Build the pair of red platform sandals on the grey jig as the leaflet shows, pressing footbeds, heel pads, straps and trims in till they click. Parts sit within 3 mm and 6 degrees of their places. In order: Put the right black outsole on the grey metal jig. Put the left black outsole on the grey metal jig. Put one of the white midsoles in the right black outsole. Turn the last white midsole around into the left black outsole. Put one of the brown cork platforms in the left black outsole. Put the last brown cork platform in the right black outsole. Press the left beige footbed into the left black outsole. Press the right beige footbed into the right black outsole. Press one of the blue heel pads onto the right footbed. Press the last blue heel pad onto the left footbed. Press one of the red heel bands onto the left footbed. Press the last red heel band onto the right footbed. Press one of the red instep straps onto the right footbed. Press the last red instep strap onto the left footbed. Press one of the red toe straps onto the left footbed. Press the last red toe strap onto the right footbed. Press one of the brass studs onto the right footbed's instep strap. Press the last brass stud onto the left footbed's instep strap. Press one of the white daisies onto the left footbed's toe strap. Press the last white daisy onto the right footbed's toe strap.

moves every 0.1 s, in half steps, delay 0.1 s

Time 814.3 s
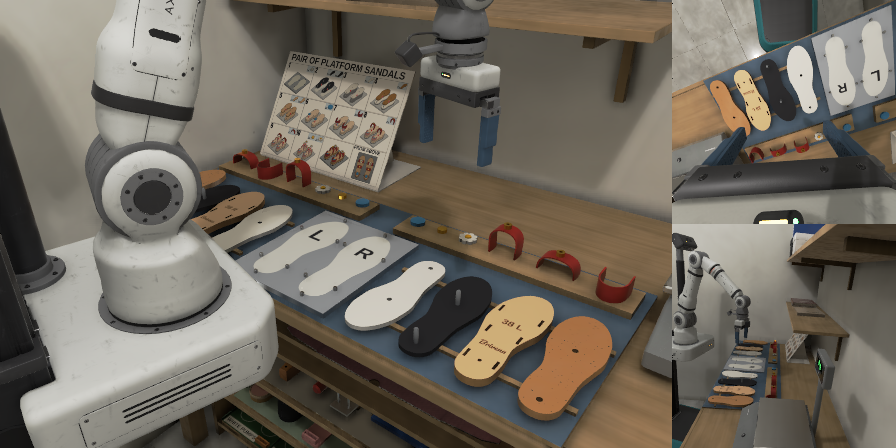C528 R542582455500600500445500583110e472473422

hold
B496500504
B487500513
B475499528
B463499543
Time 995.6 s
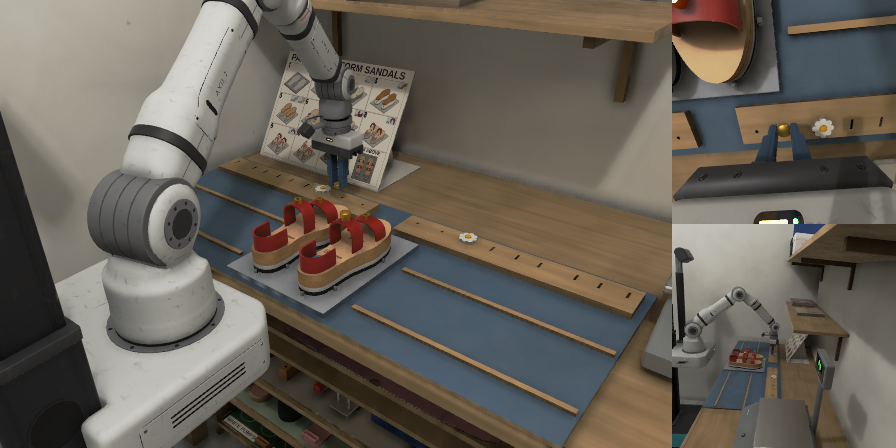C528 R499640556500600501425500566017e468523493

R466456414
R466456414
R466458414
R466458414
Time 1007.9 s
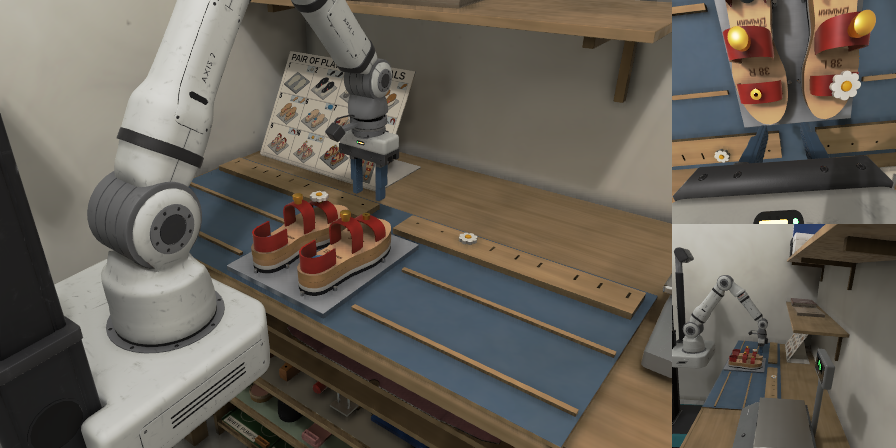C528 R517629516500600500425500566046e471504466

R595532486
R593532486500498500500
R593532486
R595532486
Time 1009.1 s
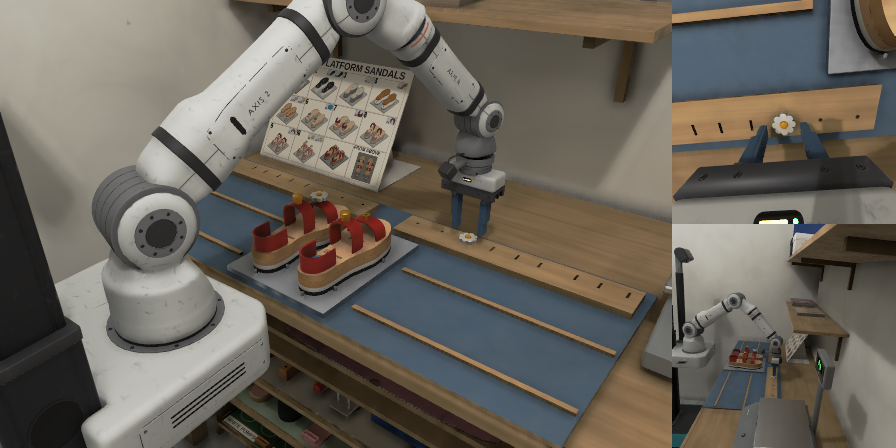C528 R564645508500600500425500566046e503529469

R500498500
hold
R500502500
R500508500
R500514500
R500518500
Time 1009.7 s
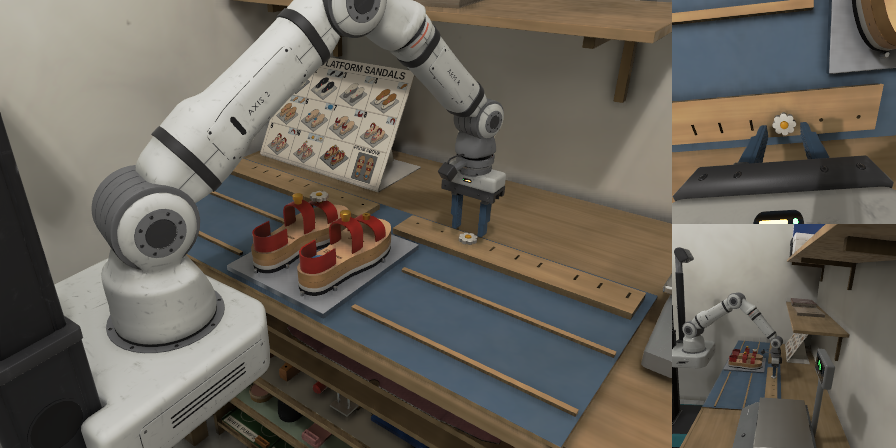C528 R564646508500600500425500566046e503529469

R500518500
R500516500
R500512500
R500508500
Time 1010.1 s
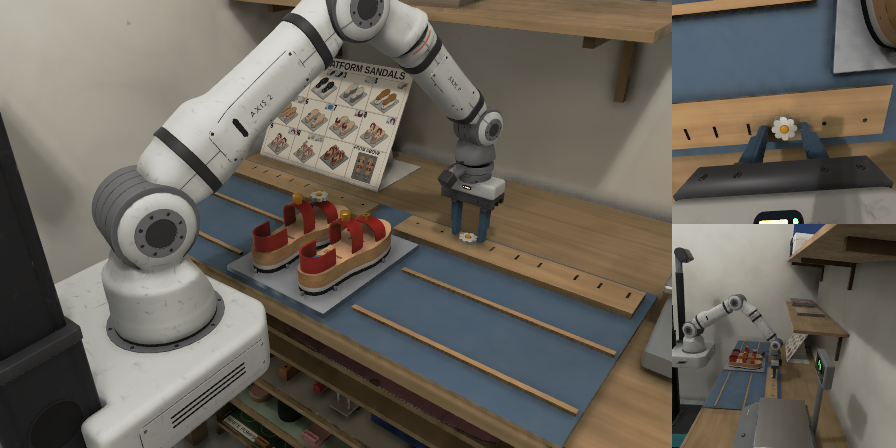C528 R564650508500600500425500566046e504531470

hold
hold
R500498498500500500460
R500500498500500500460
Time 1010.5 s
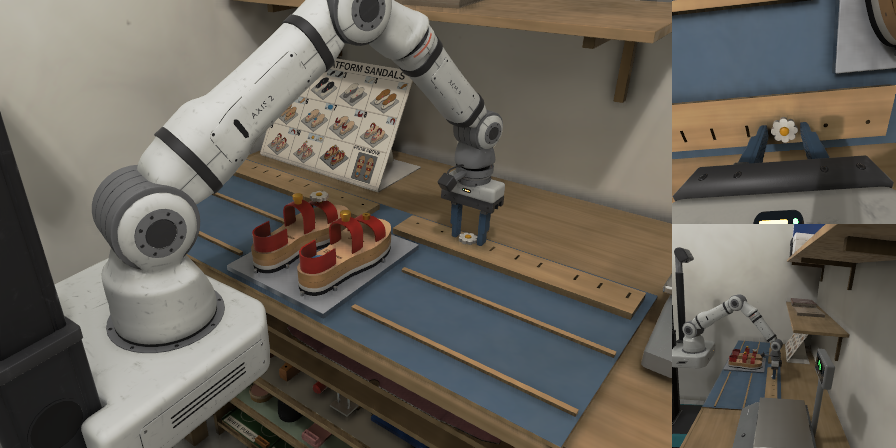C528 R564651508500600500425500566046e504532470

R498500500500500500460
R500500500500500500463
hold
hold
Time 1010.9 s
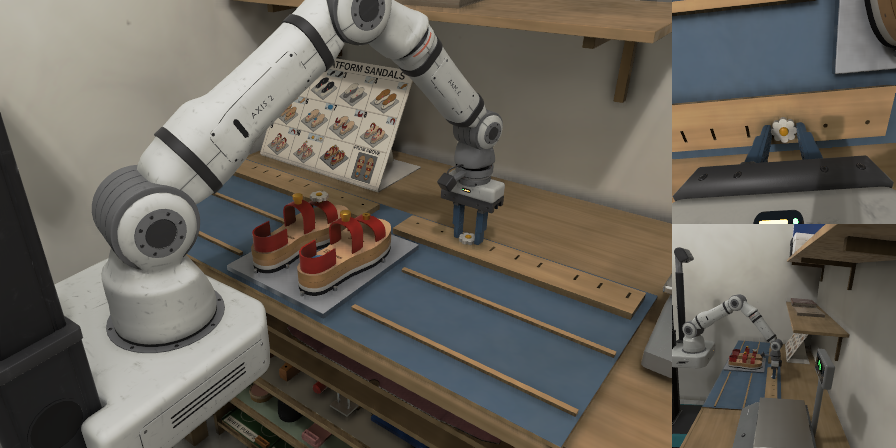C528 R564651508500600500425500566035e504532470

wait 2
R500492500
R500484500
R496472499
R490462497
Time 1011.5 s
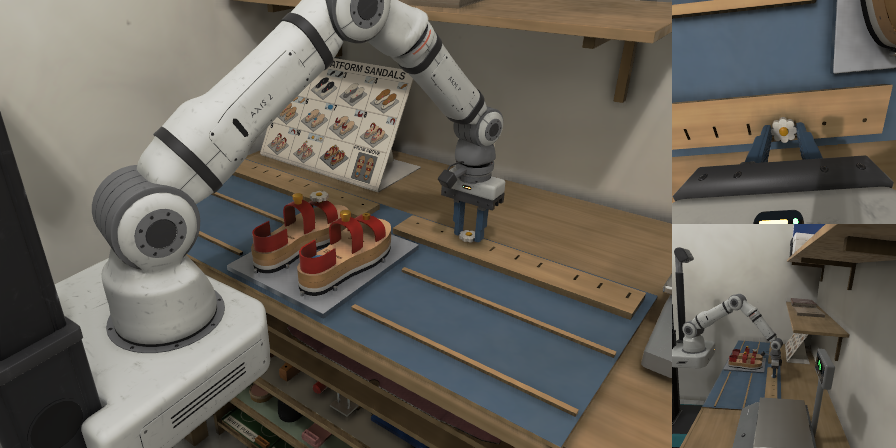C528 R564649508500600500425500566035e504531470

R471456494
R449456492
R425458489
R409460486
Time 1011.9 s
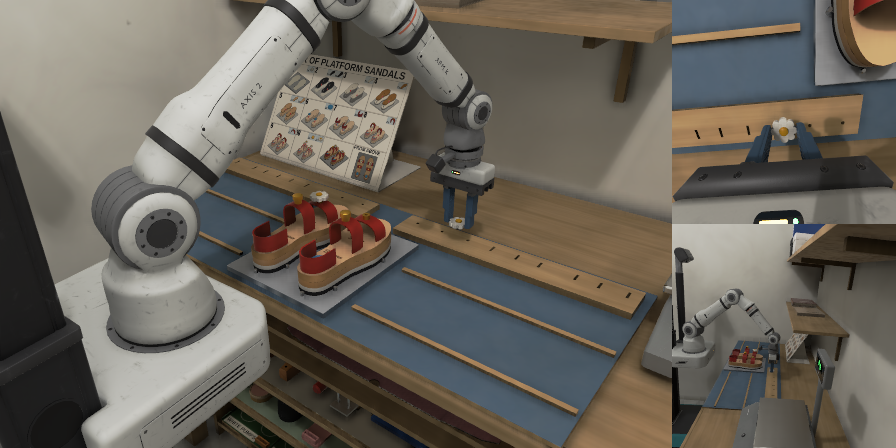C528 R556640507500600500425500566035e498523467

R401460483
R401460483
R401460483
R401462485
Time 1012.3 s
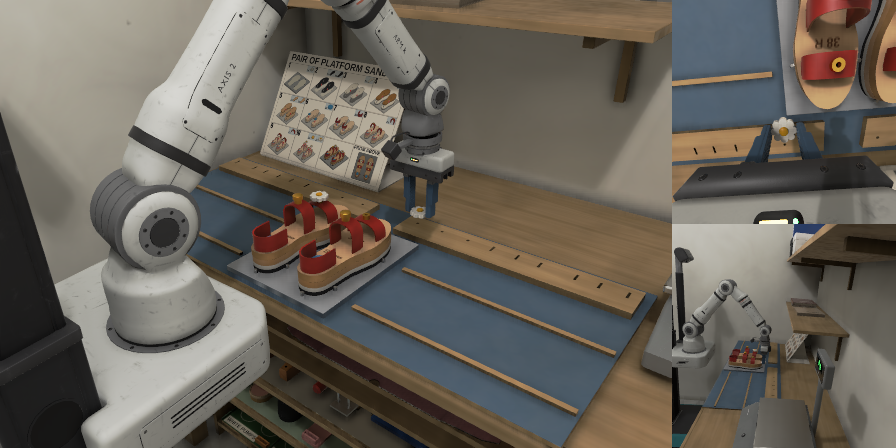C528 R536632504501600501425500566035e485510463

R403472483500502502500
R411482485
R433494490
R455502493
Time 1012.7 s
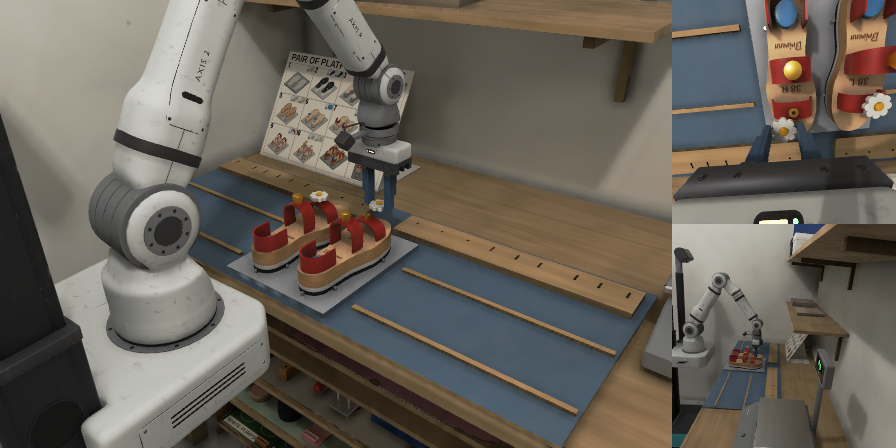C528 R516627501500600501425500566035e471501457

R478504497
hold
hold
hold
hold
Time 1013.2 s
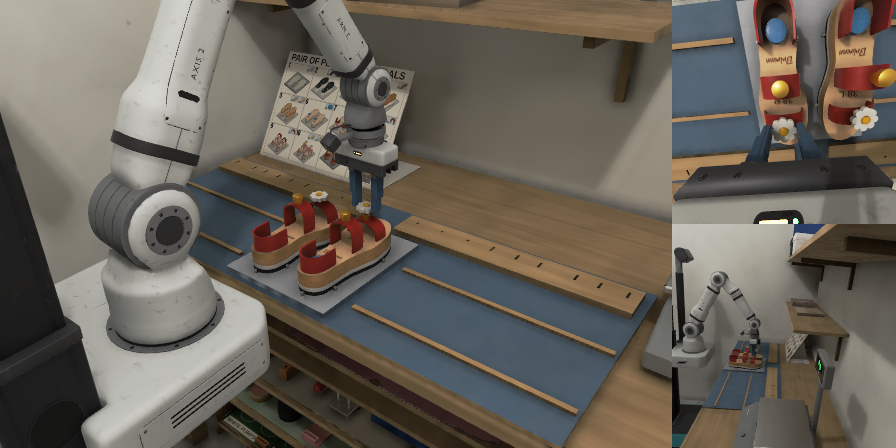C528 R512627500500600500425500566035e468499457

R500504500
R500508500
R500510500
R500510500
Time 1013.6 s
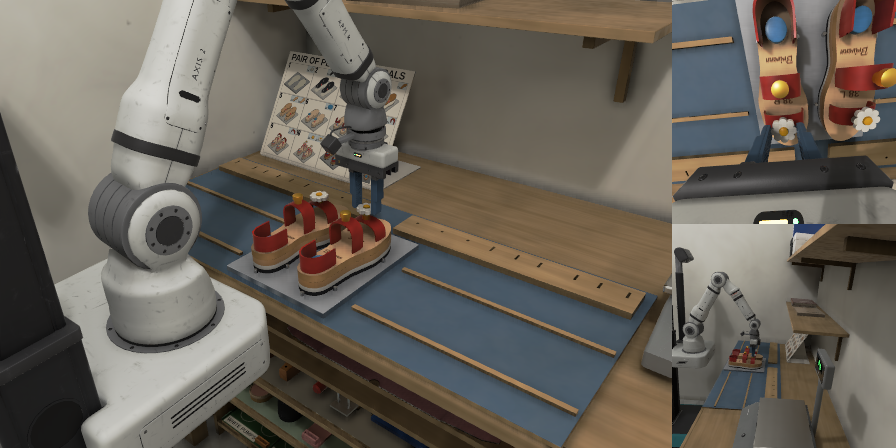C528 R512628500500600500425500566035e469500457

R498508500
R500508500
R500510500
R500508500
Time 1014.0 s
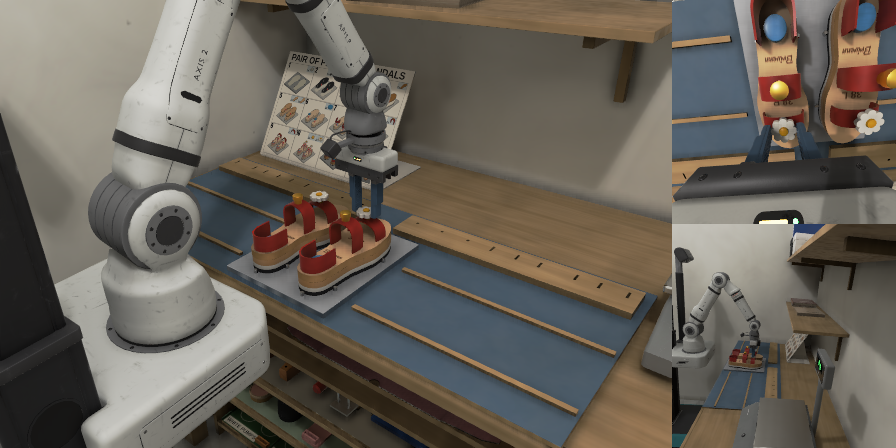C528 R512630501500600500425500566035e470500458

hold
hold
R500504500
R500500500500500500514
R500500500500500500511
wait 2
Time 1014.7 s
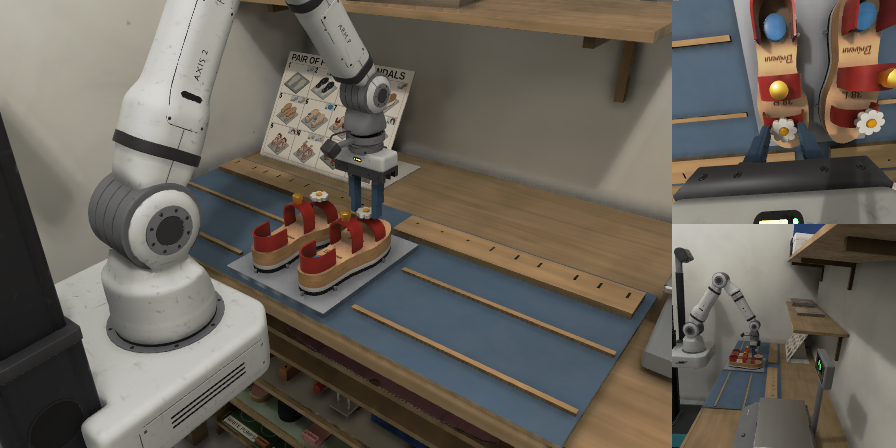C528 R512630501500600500425500566043e470501458

R500498500
R498488498
R496476497
R489456494
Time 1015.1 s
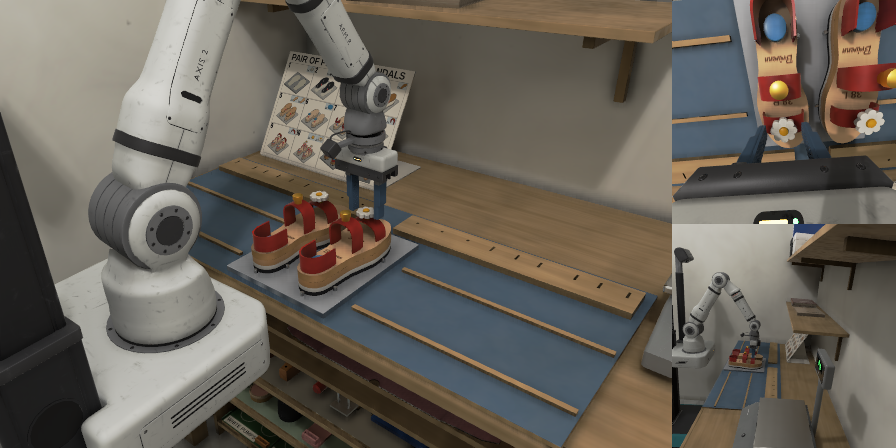C528 R512629501500600500425500566049e469500458

R479440489500500500540
R468426483500500500540
R459420478500500500540
R455418477500500500540
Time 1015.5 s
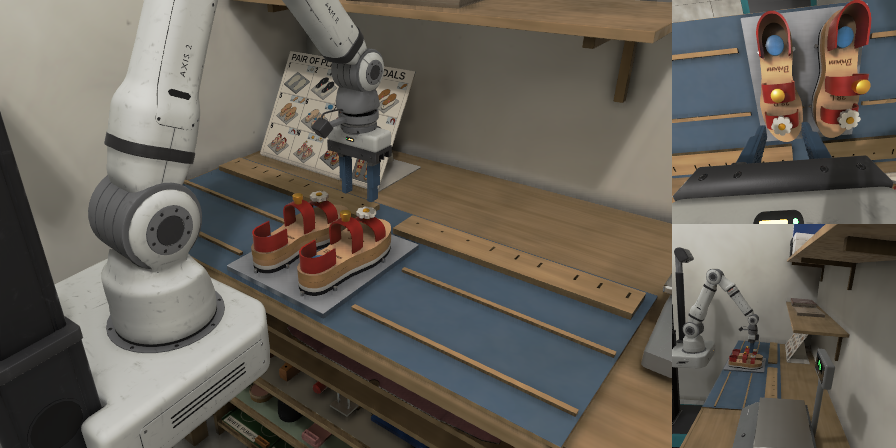C528 R508618498500600501425500566054e461495450

R455418475498500500540
R457420477498498500538
R459426480
R468444483
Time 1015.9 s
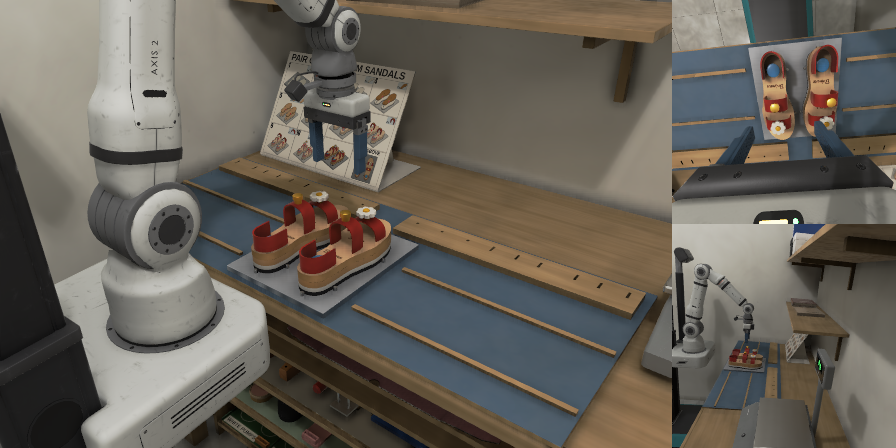C528 R499601494501600500425501566090e447489436

R481464489
R493484495
hold
hold
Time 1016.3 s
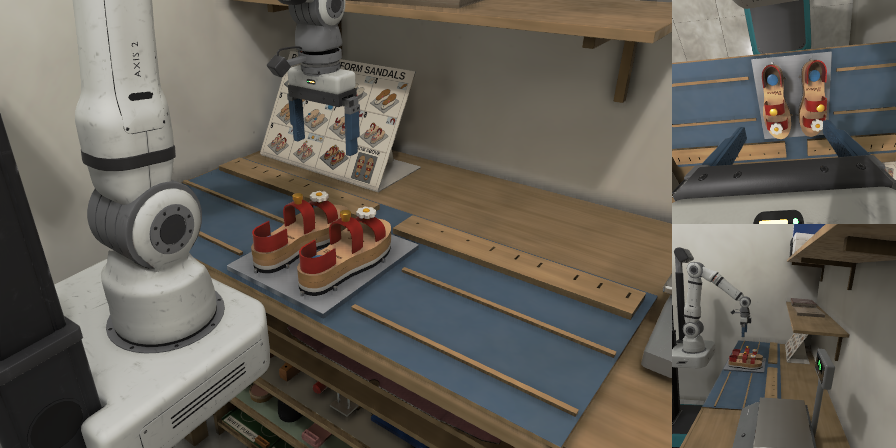C528 R494592491501600500425501566110e441488429

hold
hold
hold
hold
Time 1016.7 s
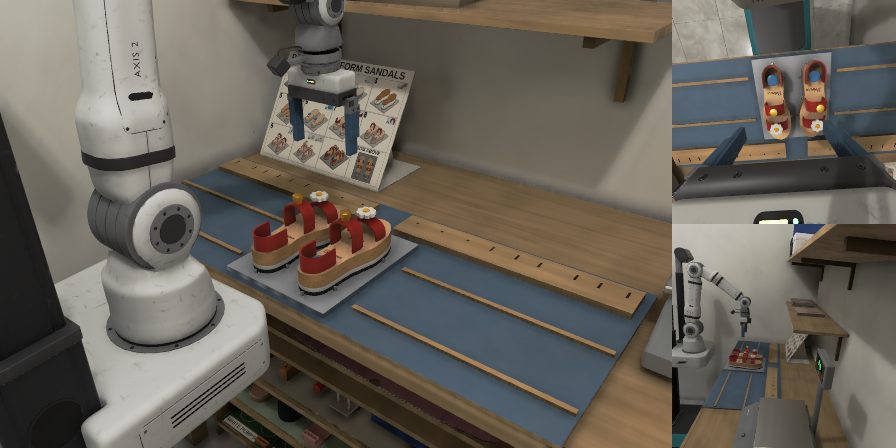C528 R494592491501600500425501566110e441488429

hold
hold
hold
hold
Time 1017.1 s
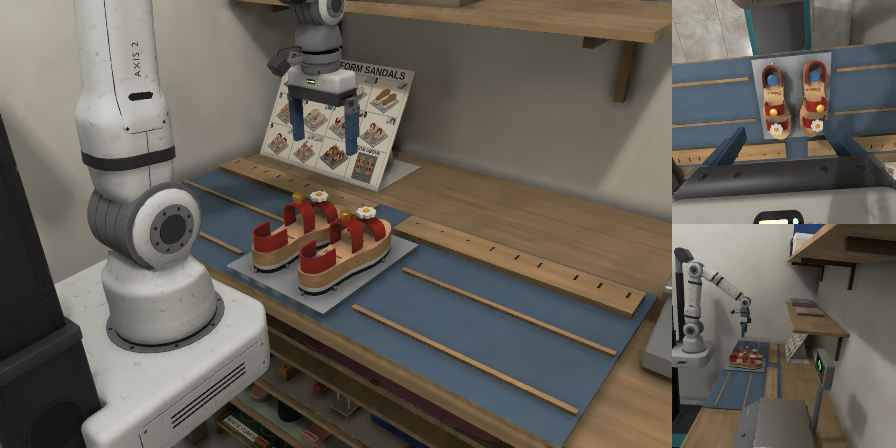C528 R494592491501600500425501566110e441488429

hold
hold
hold
hold
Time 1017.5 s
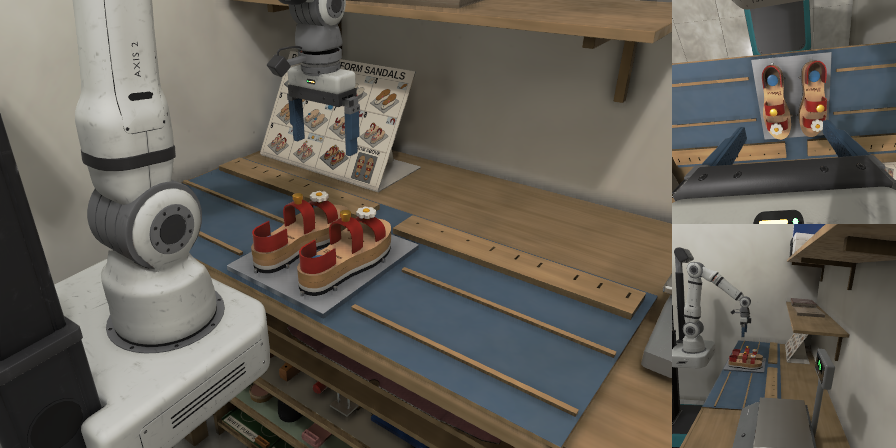C528 R494592491501600500425501566110e441488429

done
